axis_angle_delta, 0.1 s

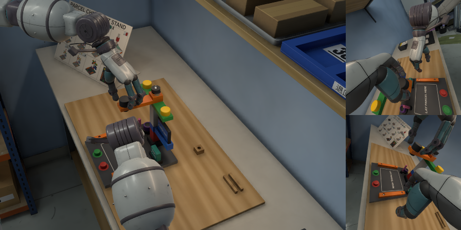R 542 97 147, 0 -1 -100, 58 82 0, 38, tips 21 18 153, 21 98 154, 9 54 93. L 580 249 274, 2 -3 -100, -50 86 -4, 49, tips 21 -23 153, 30 -92 154, 6 -93 154. Base. Camera 268 -699 1057, 35 67 -65, 90 -44 3

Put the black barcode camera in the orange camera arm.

right position: 0.0 0.0 0.0; gripper: 3.8; thumb: 0.0 0.0 0.0; index: 0.0 -0.1 0.0; middle: 0.0 0.0 0.0
left position: 0.0 0.0 0.5; gripper: 5.0; thumb: 0.0 0.1 0.0; index: 0.0 0.0 0.0; middle: 0.0 0.0 0.0
base: 0.0 0.0 0.0
